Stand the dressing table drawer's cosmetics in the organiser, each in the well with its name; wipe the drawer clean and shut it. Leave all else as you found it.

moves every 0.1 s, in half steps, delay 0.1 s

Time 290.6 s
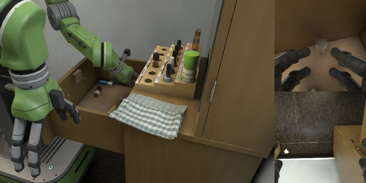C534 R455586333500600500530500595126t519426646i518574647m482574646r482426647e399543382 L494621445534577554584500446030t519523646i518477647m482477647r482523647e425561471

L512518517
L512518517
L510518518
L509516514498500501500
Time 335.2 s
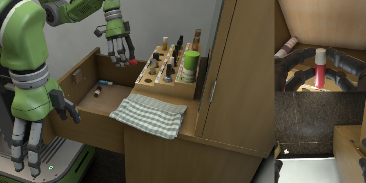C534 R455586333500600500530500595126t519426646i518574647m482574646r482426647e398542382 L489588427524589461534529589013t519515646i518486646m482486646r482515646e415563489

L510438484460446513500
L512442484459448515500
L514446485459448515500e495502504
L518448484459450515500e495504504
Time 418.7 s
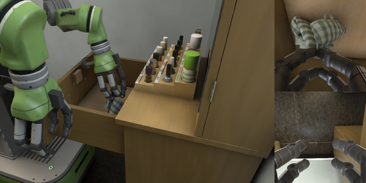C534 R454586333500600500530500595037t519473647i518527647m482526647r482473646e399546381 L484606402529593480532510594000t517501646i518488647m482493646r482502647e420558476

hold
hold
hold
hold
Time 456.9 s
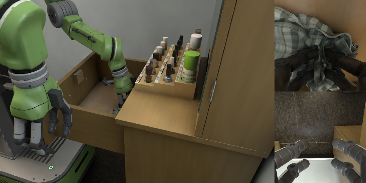C534 R454586333500600500530500595037t519473647i518527647m482526647r482473646e399546381 L496634419529596496529495595002t518512644i518494643m482491643r482511643e425560476

L452524414475504520500i500535474
L452524414473504521500
L457524415463504522500
L455524418455506525500
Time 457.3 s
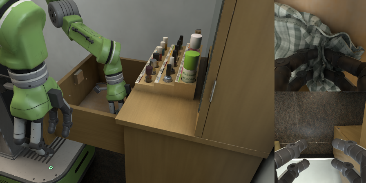C534 R454586333500600500530500595037t519473647i518527647m482526647r482473646e399546381 L488633400517596480531514594002t518511644i518493644m482490644r482511643e428558470

L446526435457506528500
L436526457468508531500
L434526504493506530500m500537474r500465478
L442526543519506521500r500466478
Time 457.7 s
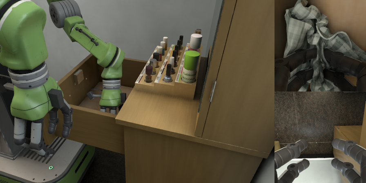C534 R454586333500600500530500595037t519473647i518527647m482526647r482473646e399546381 L479633385499589455530543585002t518509643i518491644m482490644r482510642e430558469

L467526573540504508500
L498524593551502495500
L516526604547500489500
L521528607539500492500
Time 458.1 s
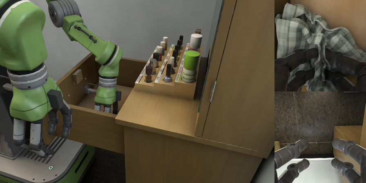C534 R454586332500600500530500595037t519473647i518527647m482526647r482473646e399546381 L473634396493596474529527592002t518509643i518491644m482489644r482509642e429557469

L522528609534500494500
L522530610532500496500
L520530611532500496500m500537476
L520530611532500496500
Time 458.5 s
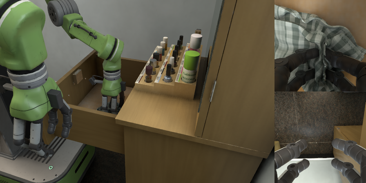C534 R454586333500600500530500595037t519473647i518527647m482526647r482473646e399546381 L479634415501600494530506595002t518509644i518491644m482489643r482510642e427558473

L520530609532500496500m500536477
L520528611534498496500
L520528609544498492500
L519526605551498490500m500535479r500464477
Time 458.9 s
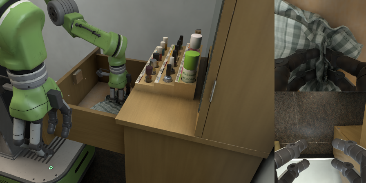C534 R454586333500600500530500595037t519473647i518527647m482526647r482473646e399546381 L485634435506599512530486595002t518510644i518492644m482491641r482511643e426559478

L516526591549500491500m500534480
L511524576541500491500m500533481r500463476
L503522549526500496500r500461475
Le503518497
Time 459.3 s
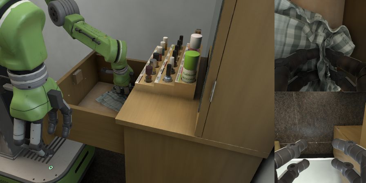C534 R454586332500600500530500595037t519473647i518527647m482526647r482473646e399546381 L490635451515590541526457586002t519510644i518493643m482494640r482514645e427559476

Lr500460474e502520499
L495520516505498503500m500530482
hold
L494520514
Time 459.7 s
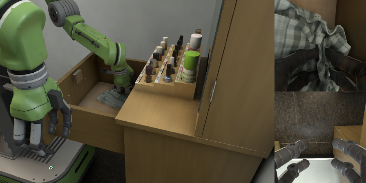C534 R454586333500600500530500595037t519473647i518527647m482526647r482473646e399546381 L491635453516588545525452584002t519510644i518493643m482495640r482514645e427559476

hold
L483520518503498510500
L459522523506496519500
L437524520503494529500
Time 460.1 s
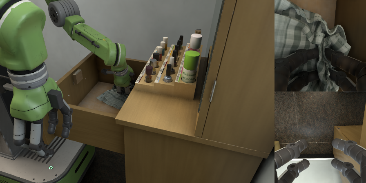C534 R454586333500600500530500595037t519473647i518527647m482526647r482473646e399546381 L490635453515588546526452584002t519510644i518493643m482495640r482515645e427559476

L429524493488492535500
L432524463472492536500
L444520436458494532500m500525484r500456473
L451520419454496527500
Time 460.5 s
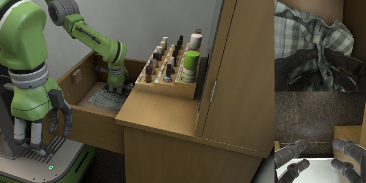C534 R454586333500600500530500595037t519473647i518527647m482526647r482473646e399546381 L479635451498592539530463588002t519510644i518493643m482500638r482519645e426558477

L457522409460496521500
L458524406468498518500
L458524406472498517500
L456524407472498517500r500457475
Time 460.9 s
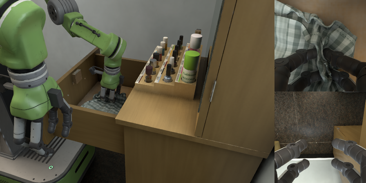C534 R454586333500600500530500595037t519473647i518527647m482526647r482473646e399546381 L472634432488598514530490595002t519510644i518492644m482499639r482518644e426557475

L454524408472498517500m500526483
L456524407469498516500
L456522407464498518500
L457522411459498521500
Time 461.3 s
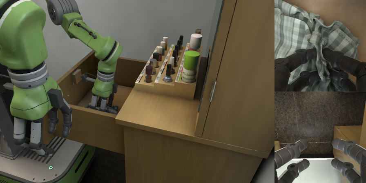C534 R454586333500600500530500595037t519473647i518527647m482526647r482473646e399546381 L465634411482598495528510595002t519510644i518492644m482497640r482516643e428556470

L455522411451498524500r500460477
L449520430456498533500m500529481
L436518470478504549500i500538473m500531480r500463478
L435516512505510555500m500532479
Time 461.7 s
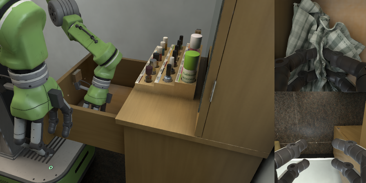C534 R454586333500600500530500595037t519473647i518527647m482526647r482473646e399546381 L458633392469589467523541588002t519509644i518492644m482493642r482511642e429557469

L451516551530514541500
L474518577546518519500m500533478r500465479
L497518597551518503500
L511520608549514495500
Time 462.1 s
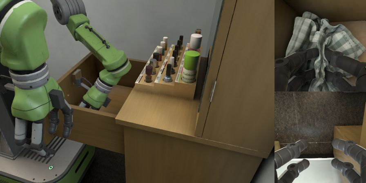C534 R454586332500600500530500595037t519473647i518527647m482526647r482473646e399546381 L450633398446582481520534592002t519509644i518492644m482489643r482507641e436552463

L519522614542510495500m500538477
L520524615537508497500e500508519
L520526615532508496500e497514524
L520528615532508496500e495514525
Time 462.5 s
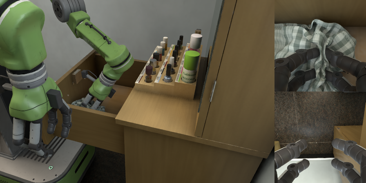C534 R454586333500600500530500595037t519473647i518527647m482526647r482473646e399546381 L455633418450587506528509596002t518510644i518492644m482489642r482507642e436551465

L518528616532508496500m500537478
L516530619537508497500
L516532619542510495500m500536479
L512532618551510495500m500535480
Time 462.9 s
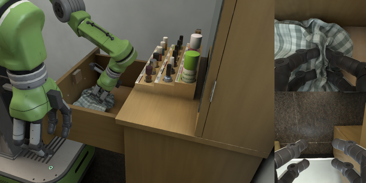C534 R454586332500600500530500595037t519473647i518527647m482526647r482473646e399546381 L462633438457587523533491594002t518510644i518492644m482490641r482508642e434553471

L505532616558512497500
L491530605558510503500m500532483r500465478
L462526579545504517500m500530485r500463477
L445522551529498526500m500527486r500460476
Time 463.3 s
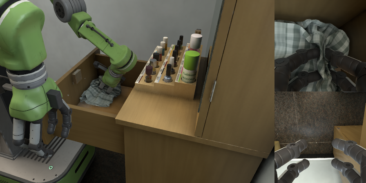C534 R454586332500600500530500595037t519473647i518527647m482526647r482473646e399546381 L466633458465577554538459583002t518510645i518493644m482497637r482514644e436553470

L453520531515496522500r500458475
Lr500457474
L476522522t500472482
hold
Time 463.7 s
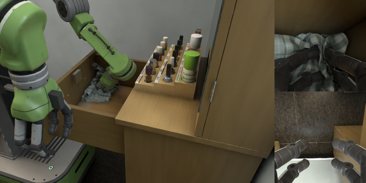C534 R454586332500600500530500595037t519473647i518527647m482526647r482473646e399546381 L462633462458566562542454578002t518510645i518493644m482501638r482517645e439551466

hold
hold
hold
hold
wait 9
